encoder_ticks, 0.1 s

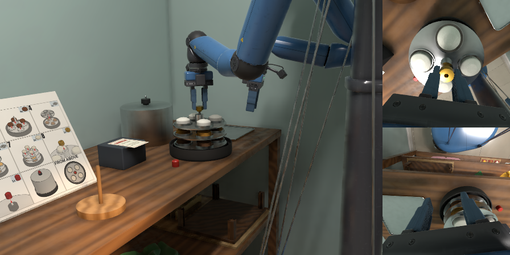R joints 0 -40 143 0 -94 0, 232 -215 163, 17 0 -99, 0 100 0, 57. L joints -49 25 83 0 -108 164, 410 -157 172, 0 0 -100, -91 -42 0, 27. Torso joints 786. Base. Camera 55 1144 398, 28 -94 -22, -96 -28 -4
2048,1597,3673,2049,984,2048,57,1496,2327,2993,2046,822,3909,27,786,0,0,2048

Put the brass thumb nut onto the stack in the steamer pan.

2048,1597,3673,2049,984,2048,57,1496,2327,2991,2046,826,3909,0,786,0,0,2048
